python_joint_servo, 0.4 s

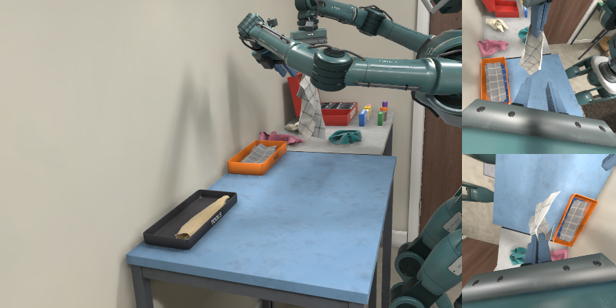R joints 116 19 -91 74 -68 105 -63, 487 -77 348, -2 -1 -100, 86 51 -2, 2. L joints 96 27 -72 61 131 -96 -68, 519 70 349, -28 -68 -68, -92 39 -1, 30. Torso joints 372. Base. Camera 124 1398 499, 40 -87 -28, -92 -40 -7
right.servo_j([2.021, 0.324, -1.582, 1.287, -1.182, 1.833, -1.093])
right.gripper.move(0.002)
left.servo_j([1.682, 0.468, -1.256, 1.062, 2.287, -1.674, -1.182])
left.gripper.move(0.030)
torso.move(0.372)
base.move(0.000, 0.000, 0.000)

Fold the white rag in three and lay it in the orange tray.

right.servo_j([2.036, 0.323, -1.605, 1.287, -1.165, 1.820, -1.100])
right.gripper.move(0.000)
left.servo_j([1.703, 0.374, -1.293, 1.060, 2.246, -1.674, -1.182])
